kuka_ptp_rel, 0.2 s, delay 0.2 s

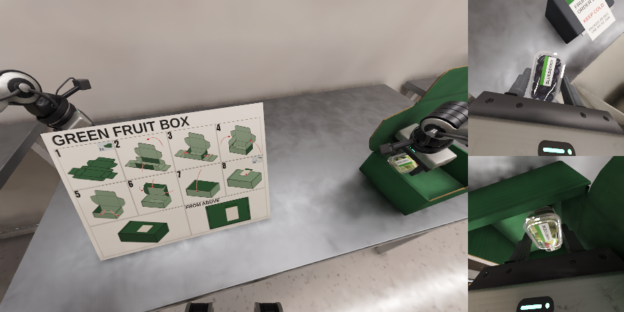R joints 85 74 -104 93 -120 68 -77, 462 -507 68, 23 -37 -90, 95 30 12, 58. L joints 81 71 -88 91 -82 62 -23, 501 354 120, 28 -29 -91, -65 -76 4, 58. Torso joints 428. Base. Head 0 48. Camera 119 0 480, 67 0 -74, 0 -100 0

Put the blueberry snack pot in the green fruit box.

R: PTP_REL {A1 -1.22, A2 -0.73, A3 -0.37, A4 -0.97, A5 -0.52, A6 -1.38, A7 0.73}
R: GRIP(55.3)
L: GRIP(55.2)
